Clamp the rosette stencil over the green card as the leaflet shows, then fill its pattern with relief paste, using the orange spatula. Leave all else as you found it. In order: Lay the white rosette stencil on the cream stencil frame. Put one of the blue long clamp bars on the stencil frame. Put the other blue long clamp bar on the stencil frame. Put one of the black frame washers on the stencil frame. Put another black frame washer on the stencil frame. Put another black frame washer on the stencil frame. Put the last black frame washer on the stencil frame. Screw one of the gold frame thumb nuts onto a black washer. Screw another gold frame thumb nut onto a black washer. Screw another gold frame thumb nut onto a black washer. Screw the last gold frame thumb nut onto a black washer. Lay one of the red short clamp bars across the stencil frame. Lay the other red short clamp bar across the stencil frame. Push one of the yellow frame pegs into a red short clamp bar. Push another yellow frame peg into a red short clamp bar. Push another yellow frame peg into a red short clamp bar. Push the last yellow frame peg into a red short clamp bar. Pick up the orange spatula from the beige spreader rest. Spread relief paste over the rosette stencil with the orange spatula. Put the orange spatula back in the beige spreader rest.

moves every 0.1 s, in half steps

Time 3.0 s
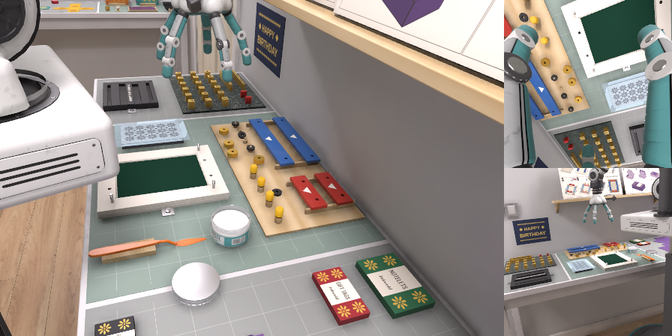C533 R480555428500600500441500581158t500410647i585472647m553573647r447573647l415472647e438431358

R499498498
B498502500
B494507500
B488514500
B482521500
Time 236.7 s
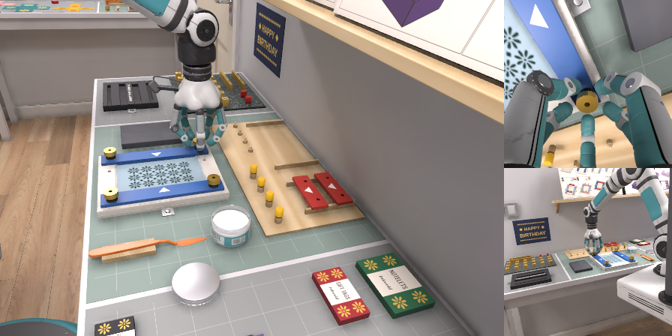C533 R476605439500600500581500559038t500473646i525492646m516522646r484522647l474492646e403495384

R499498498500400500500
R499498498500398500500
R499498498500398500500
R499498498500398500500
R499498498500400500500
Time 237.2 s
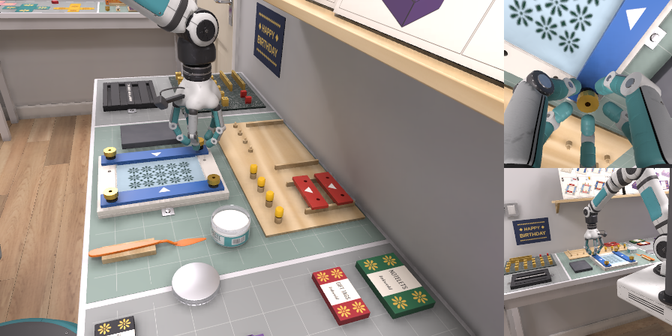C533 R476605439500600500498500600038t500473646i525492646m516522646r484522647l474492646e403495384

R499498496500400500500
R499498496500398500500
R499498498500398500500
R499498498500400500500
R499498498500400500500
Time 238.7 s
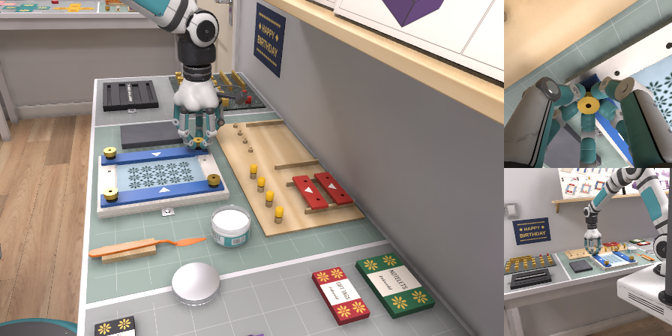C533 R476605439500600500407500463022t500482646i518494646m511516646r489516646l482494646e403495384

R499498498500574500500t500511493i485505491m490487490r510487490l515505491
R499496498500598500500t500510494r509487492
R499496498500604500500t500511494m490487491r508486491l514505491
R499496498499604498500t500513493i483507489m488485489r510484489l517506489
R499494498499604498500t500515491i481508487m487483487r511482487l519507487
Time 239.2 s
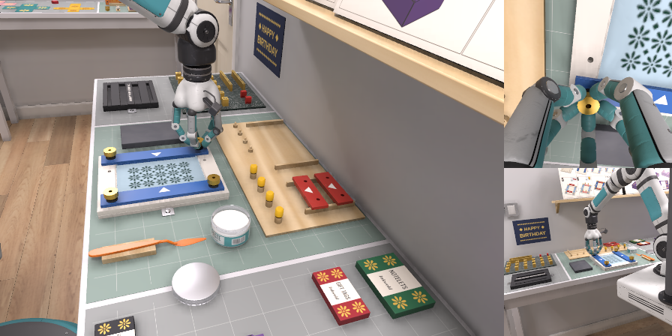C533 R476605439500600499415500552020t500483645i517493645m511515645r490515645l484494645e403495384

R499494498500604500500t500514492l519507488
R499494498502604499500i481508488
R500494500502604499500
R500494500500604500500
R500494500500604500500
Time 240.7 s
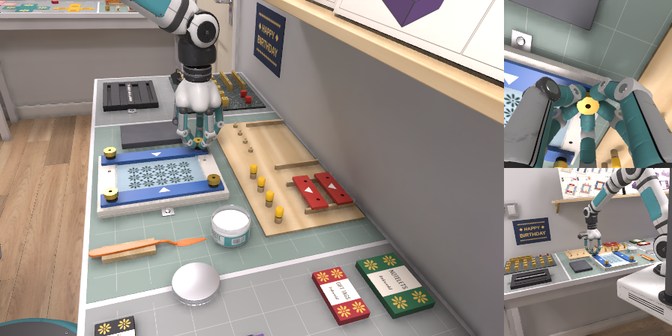C533 R476605439499600499593500463020t500483645i517494645m510515645r489515645l483494645e404496385

R502494499501604497500
R502494499500604500500
R501494497500604500500
R501494497499604498500
R501494497499604498500
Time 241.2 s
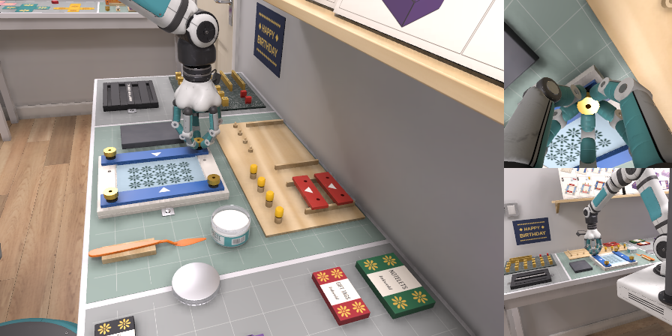C533 R476605439500600499520499402020t500483646i517494645m511515645r489515645l483494645e403496385

R501494497500604500500
R501494497502604499500t500508496i490505494m494490494r506490494l511505494
R499494498499604498500t500501500i499501500m499499500r501499500l501500500
R499494498499570498500t500499500i501500500m500500499r500500499l500499500
R499496498500490500500m500500499r500500499l500500499
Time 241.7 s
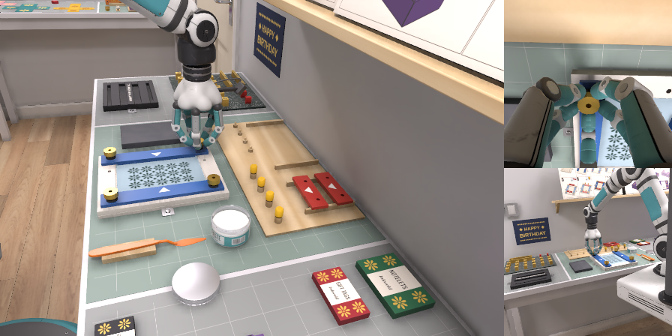C533 R476605439500600500447500415024t500481646i519494646m512517646r488517646l482494646e403495384

R499496498500424500500t500499499i500500499m500500499r500500499l500500499
R499496498500400500500i501500499r500500499l499500499
R499498496500396500500t500495500i504498500m503502500r498503500l496499500
R499500496501396502500t500494500i506498501m504505500r496505500l493498500
R499500498501396502500t500494501l494499501
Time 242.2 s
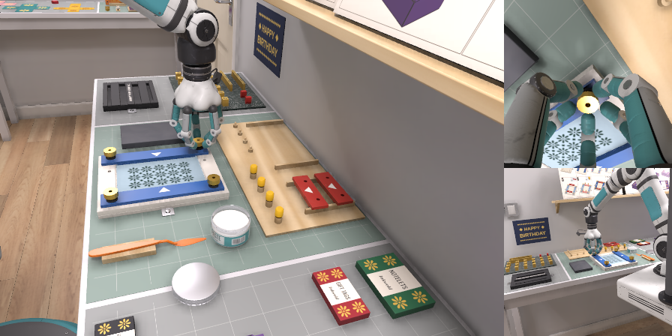C533 R476605439500600500537500407033t500476646i523492645m514520646r485520646l477492645e403495384

R499498498500396500500i503499501m502503501r498502501
R499498498500396500500
R499498498500396500500i501500501
R499498498500396500500t500499500
R499498496500396500500
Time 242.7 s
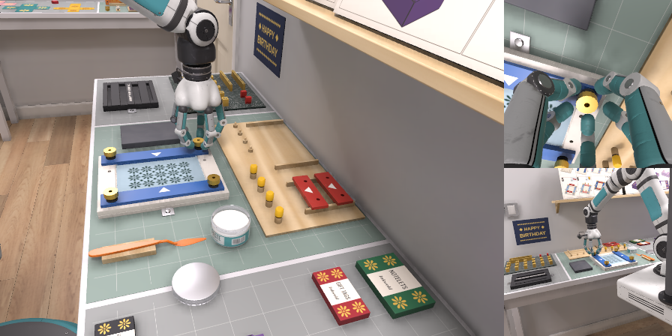C533 R476605439500600500598500480038t500473646i525492647m516522647r484521646l475492646e403495384

R499498496501396502500
R501498497501396502500
R501498497500396500500
R499498498500396500500
R497498499500396500500
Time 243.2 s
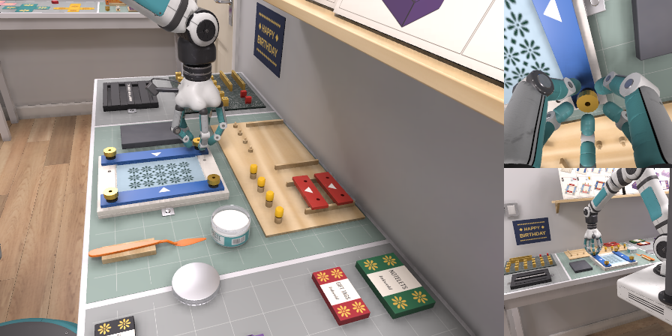C533 R476605439500600500570500571038t500473646i525492647m516522647r484521646l475492646e403495384

R499498498500398500500
R499498498500398500500
R499498498500396500500
R499500498500396500500
R499498498500396500500
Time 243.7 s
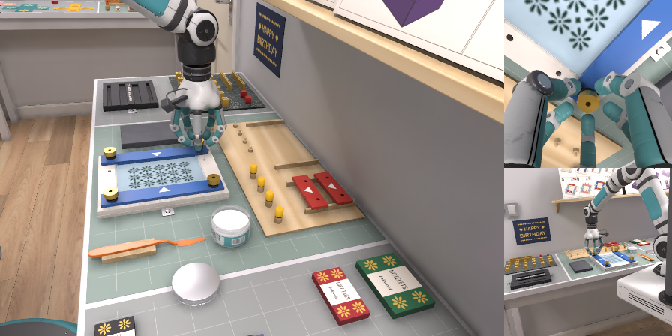C533 R476605439500600500479500598038t500473646i525492647m516522647r484521646l475492646e403495384

R499498496500396500500
R499498498500396500500
R499498498501396502500
R499498498501396502500
R501498497500396500500
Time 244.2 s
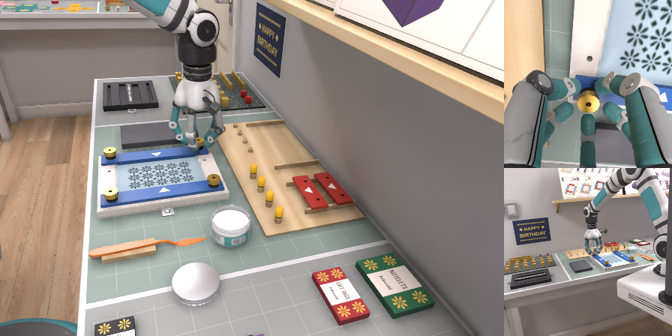C533 R476605439500600500407500536038t500473646i525492647m516522647r484521646l475492646e403496385

R499498498500396500500t500501500i498501500m499499500r501499500l501500500
R499498498502398499500t500505500i495502500m497496500r503496500l504501500
R499498496502402499500i495502500
R499498496500436500500t500505500i495502500m497496500r503496500l504501500
R499498498500476500500t500505500i496501500m497496500r503496500l504501500
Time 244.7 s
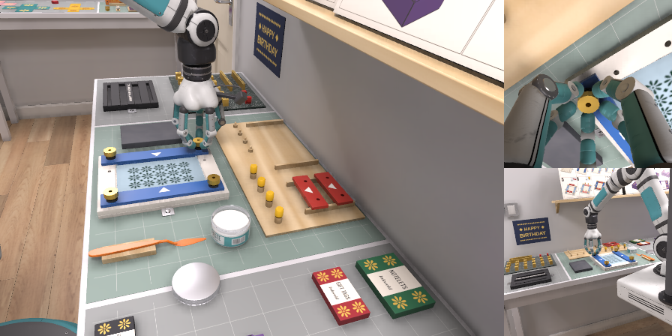C533 R476605439500600500408500461027t500479646i520494647m513518647r487517647l479493646e403495384

Rm497496500l504501500
Rt500501500i497501499m499498499r501498499l501500500
R499498498500506500500t500504497i490503495m495493495r505493495l507502496
R499498498500540500500t500509495i485505491m492488492r509488492l512504493
R499498498500580500500t500511493i483506489m490487490r510487490l514505491
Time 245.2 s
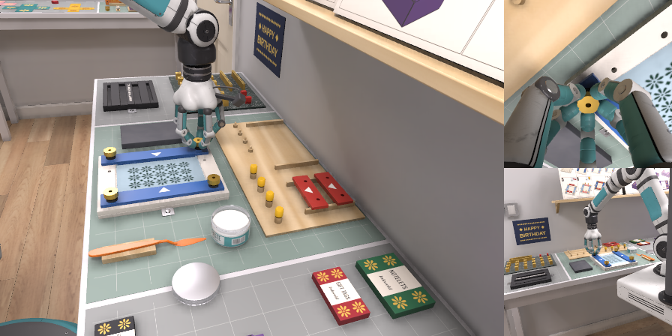C533 R476605439500600500402500480021t500482646i517494646m511515646r489515646l483495645e403495384

R499496498500600500500i482506489m489486490r511486490l514504491
R499496498500604500500t500513493i480507488m488485489r512484489l517505490
R499496498499604498500t500514492i479507486m487484487r513483487l518505489
R499496498499604498500
R500496500502604499500
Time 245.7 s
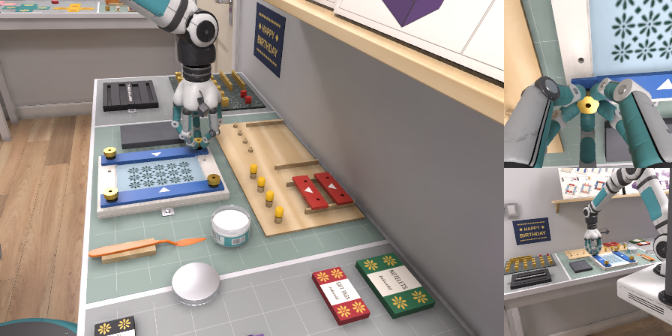C533 R476605439500600499429500571020t500482645i517494646m511514645r489514645l483495644e403495385

R500496500502604499500
R500496500500604500500
R500496500500604500500
R500494500500604500500
R500494500500604500500
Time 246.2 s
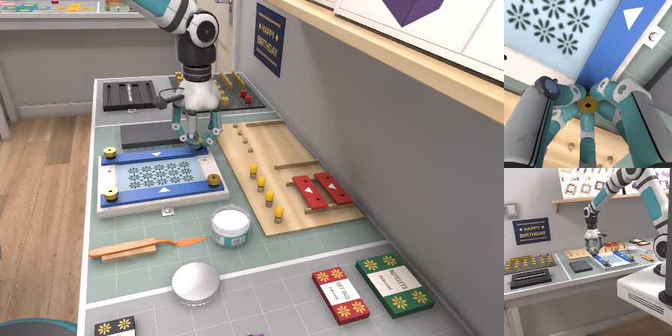C533 R476605439500600499520501598020t500482645i517494646m511514645r489514645l483494644e403496385

R500496500500604500500i479508486m486485488r513484488l518505489
R500494500501604497500
R500494500501604497500
R502494499500604500500
R502494499500604500500
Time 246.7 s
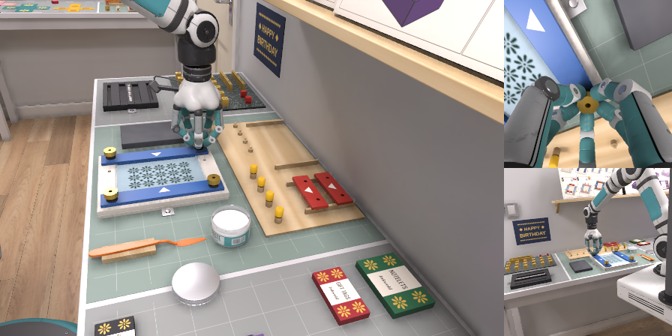C533 R476605439499600499593501537020t500482645i517495646m510515645r488514645l483494644e403496385

R502494499501604497500
R499494498501602497500
R500494500500602500500
R502494499500604500500i478506486m488484488r515485487
R501494497502604499500
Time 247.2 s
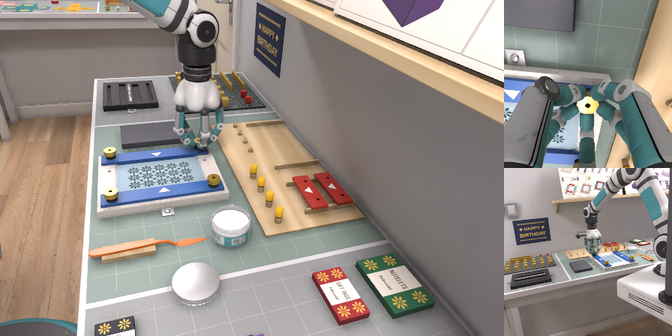C533 R476605439500600499582500443020t500482645i517495646m510515645r488514645l483494645e404496385

R501494497501604497500
R499494498500604500500
R499494498500604500500
R501494497500604500500
R499494498499604498500i480507487m487486489r513484488l518504489
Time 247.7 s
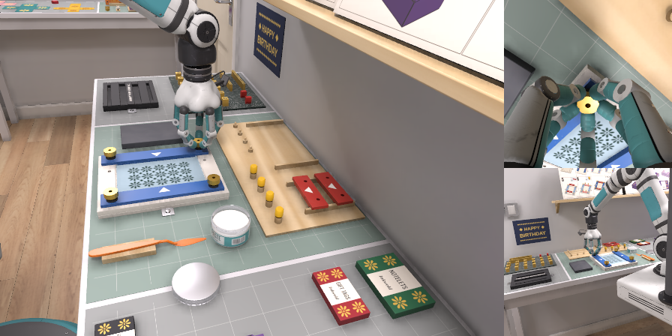C533 R476605439499600500497500400020t500482645i516494646m511514645r489515645l483495645e404496384

R499494498499604498500t500507497i490503495m494493496r507492495l509502496
R499494498500604500500t500499500i499500500m500499500r500499500l500500501
R499496498500572500500i501500500m500500499r500501500l499500500
R499500498500516500500m500500499r500500499
R499500498500462500500t500499500i500500499m500500499r500500499l500499499
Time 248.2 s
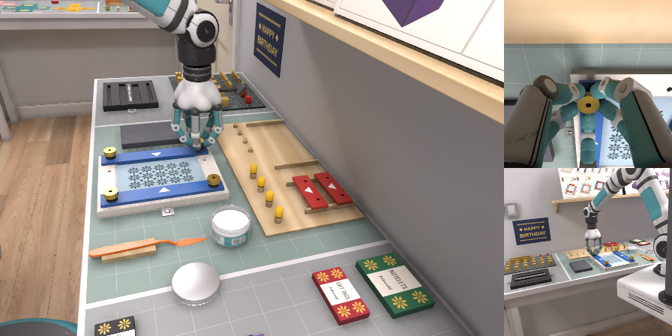C533 R476605439500600499446499416024t500480645i518494646m513516646r488516646l481495645e403496385

R499500498500424500500i501500499m500501499r499500499l499499499
R499500498500404500500t500496499i504498499m502503499r498503499l496498499
R499498498500398500500t500497500m502503500
R499498498501398502500t500498500i502499500
R499498496501398502500t500498501i503499501m501502501r499502501l498500502
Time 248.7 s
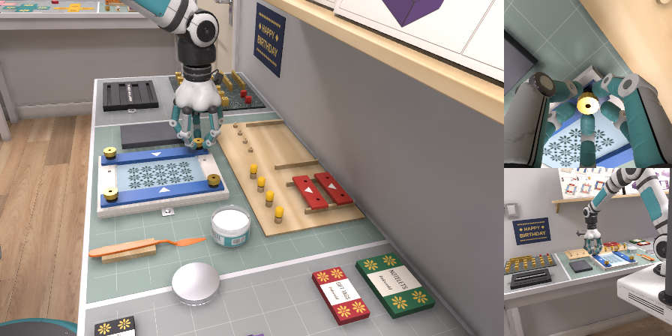C533 R476605439500600499534499406031t500477645i522492645m514519645r486519645l477493644e404496385

R501500496502400499500t500497501i503500501m501502501r499502501l498500502
R499498498502400499500m501502501r499502501
R499498498500398500500l499499501
R499498498500398500500
R499498498500400500500
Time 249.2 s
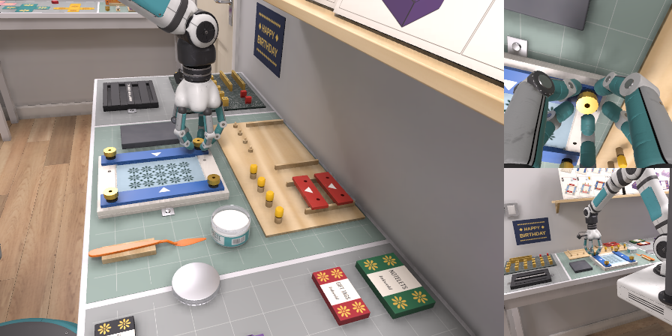C533 R476605439500600500597500474036t500474646i524492646m515521646r485521646l475492647e403495384

R499498498500400500500
R499498498500398500500
R499498498500398500500
R499498498500400500500
R499498498500400500500
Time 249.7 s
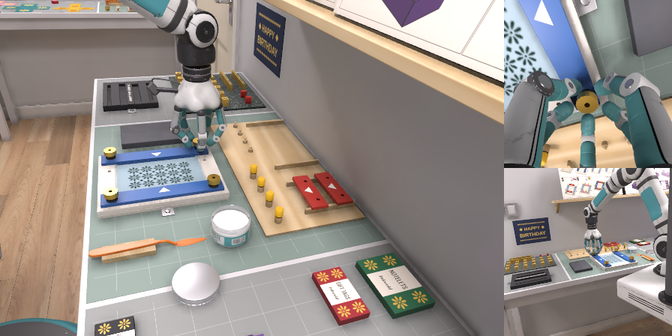C533 R476605439500600500576500564036t500474646i524492646m515521646r485521646l475492647e403495384

R499498498500398500500
R501498497500398500500
R501498497500398500500
R499498498500400500500
R499498496500400500500
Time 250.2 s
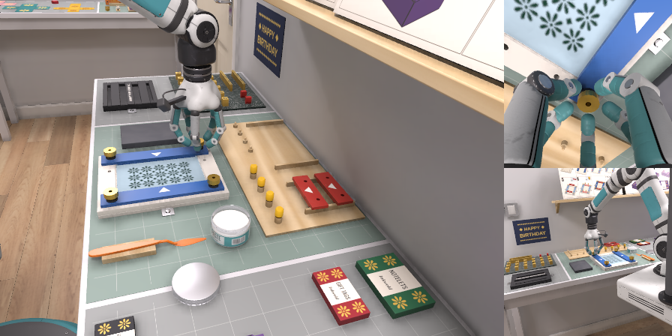C533 R476605439500600500491500600036t500474646i524492646m515521646r485521646l475492647e403495384

R499498496500398500500
R499498498500398500500
R499498498500400500500
R499498498500400500500
R499498498500398500500
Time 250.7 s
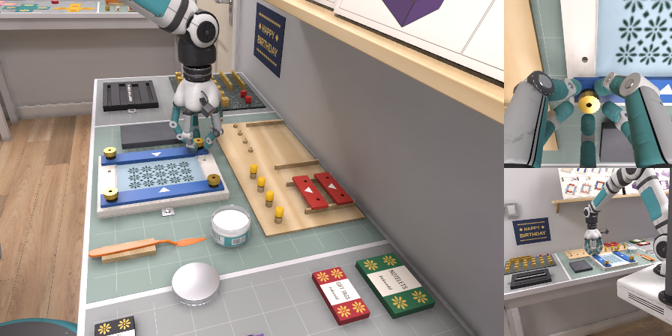C533 R476605439500600500413500549036t500474646i524492646m515521646r485521646l475492647e404496384

R499498498500398500500
R499498498500400500500t500502501i499500501m499499501r501499501l502501500
R499498498500400500500t500504501i496501501m497497501r502497501l505502500
R499498498500408500500t500505500m497496500
R499498496500446500500t500506500i494502500m496495500r503495500l505502500
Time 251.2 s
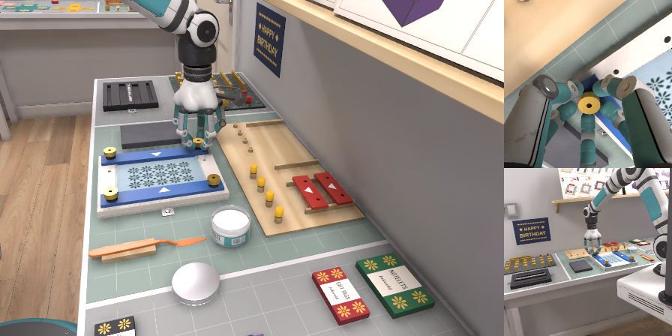C533 R476605439500600499407500463028t500479647i521493647m513518647r486519647l479493647e404496385

R499498496500482500500t500502499i497501499m498497499r502498499l502501499
R499498498t500507497i491503496m494492496r506492496l509503496
Rt500511494i485505491m491487491r509487491l515505491
Rt500511494i485505491m490486490r509487491l515505491
Rr509488492
R499496498502528499500m490487491
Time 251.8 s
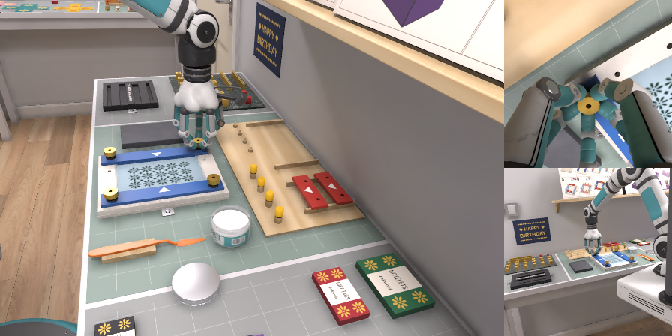C533 R476605439500600499408500460021t500482645i517494645m511515646r489515645l483495645e404496385

R499496498502570499500
R499496498500596500500l514503492
R499496498500604500500t500511494i485506491m488487490r509487491l515503491
R499496498500604500500t500513493i482507489m486484488r511484489l519504489
R500496500500604500500t500515491i480508487m485482486r512482487l521505487
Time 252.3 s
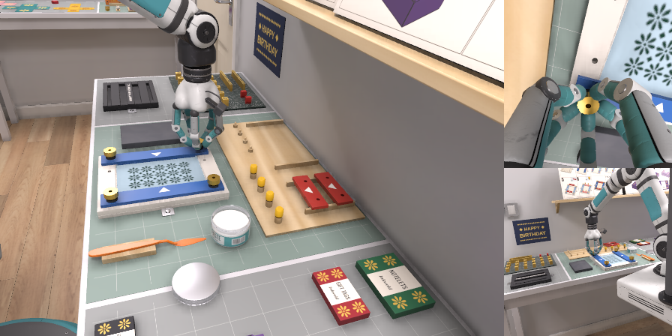C533 R476605439500600500409500542020t500482645i517494645m511515646r489515645l483495645e404496384

R500496500500604500500
R500496500500604500500
R500496500499604498500r512483488
R500496500499604498500
R500496500502604499500
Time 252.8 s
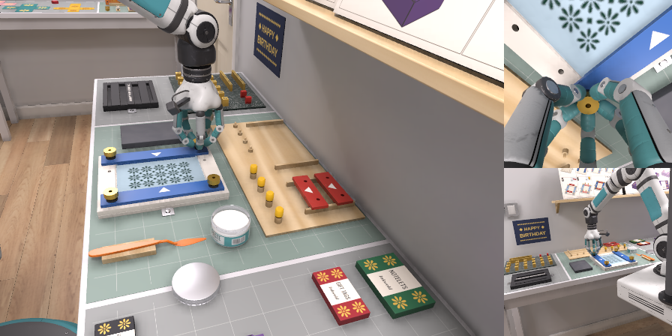C533 R476606439500600499485501599020t500482646i517494645m511514646r490514645l483495645e404496385

R500496500502604499500
R500496500500604500500
R500496500500604500500
R500496500500604500500
R502496499500604500500
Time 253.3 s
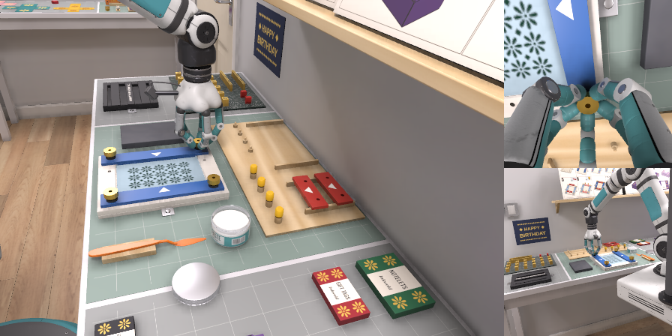C533 R476606439500600499574501567020t500482646i516494645m511514646r489514645l483495645e404496385

R502496499499604498500
R500496500501604497500m485484487r513484488l521505487
R499496498502602499500
R501496497500604500500
R502496499500604500500
